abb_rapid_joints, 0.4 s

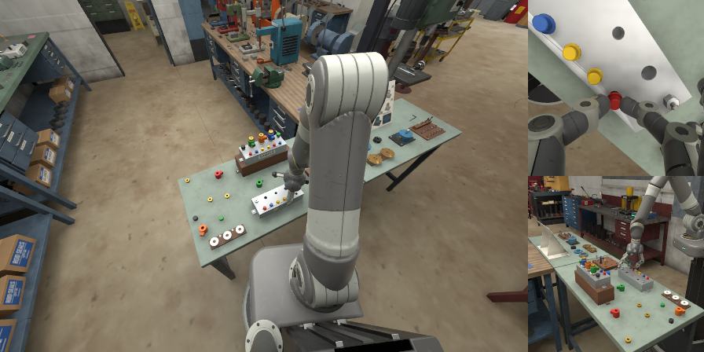R joints -2 27 -6 132 1 23 5, 461 -31 92, 4 -1 -100, 93 -36 4, 9, tips 0 -19 175, 30 99 175, 0 14 178, -30 99 175. Torso joints 866. Base. Camera 13 150 866, 59 -6 -81, -9 -100 0
MoveAbsJ [-1.9,26.9,-6.4,131.6,1.0,22.5,5.4], vmax, fine, tool0;
g_MoveTo 9.4;
Set_thumb [0.0,-18.8,175.3];
Set_index [30.3,99.1,174.9];
Set_middle [0.0,14.0,177.6];
Set_ring [-30.3,99.4,174.9];
Set_torso [866.2];
Set_base [0.0,0.0,0.0];

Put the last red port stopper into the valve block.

MoveAbsJ [-1.6,28.2,-6.0,131.6,1.6,21.0,5.5], vmax, fine, tool0;
g_MoveTo 0.0;
Set_thumb [0.0,-9.0,171.5];
Set_index [30.3,98.9,175.0];
Set_middle [0.0,-0.7,171.2];
Set_ring [-30.3,99.1,175.0];
Set_base [-0.1,0.0,0.0];
